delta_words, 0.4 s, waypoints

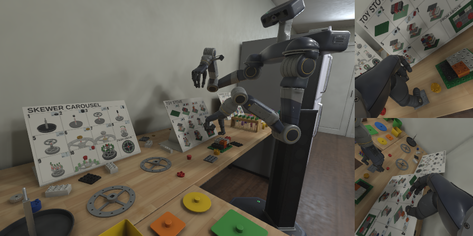R 144 20 1062, 0 100 1, -65 1 -76, 38, tips 15 20 125, 24 73 126, 6 73 126, -10 40 66, -22 39 59. L 194 262 827, 0 100 0, 78 0 -62, 28, tips 16 -17 107, 16 -77 108, 6 -43 74, -10 -41 66, -21 -39 60. Base. Camera 373, 1 21 98, 100 -2 0

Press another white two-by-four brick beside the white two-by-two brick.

R right 0 tipaway 0 open 1t500500500i500500500m500500500r500501499l501500499 L away 1 close 1t500500500i500500500m500500500r500500500l500500499 B516538464
